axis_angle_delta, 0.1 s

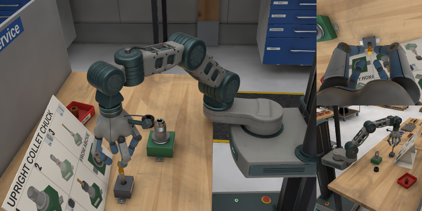R 547 295 148, 0 0 -100, 87 50 0, 42, tips 0 -30 157, 31 0 157, 0 31 157, -31 0 157. Base. Camera 381 1015 834, 5 -81 -58, -100 -2 -5

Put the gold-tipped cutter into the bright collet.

position: 0.2 0.3 -3.5; rotation: 0.89 -0.44 -0.07 0.5; gripper: 4.2; thumb: 0.0 0.0 0.0; index: -0.1 0.0 0.0; middle: 0.0 0.0 0.0; ring: 0.0 0.0 0.0
base: 0.0 0.0 0.0
